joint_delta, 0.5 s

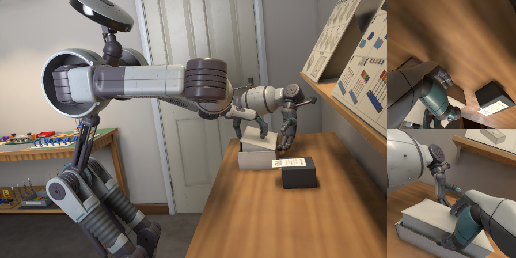R joints 114 15 -107 117 31 -80 122, 618 195 117, 16 27 -95, 99 -5 15, 72, tips 22 11 154, 30 102 155, 6 104 154. L joints 76 36 -41 71 97 -103 101, 750 181 96, -35 -92 -18, 9 -23 97, 69, tips 21 -13 153, 30 -102 155, 7 -103 154. Torso joints 449. Base. Camera 706 -1168 495, -24 94 -23, 97 22 -13

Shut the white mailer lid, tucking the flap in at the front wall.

R498504509499522509494516t499495501i500513500m499515501 L499500500501502499503501t500500500i500500500m498499501 B500500500
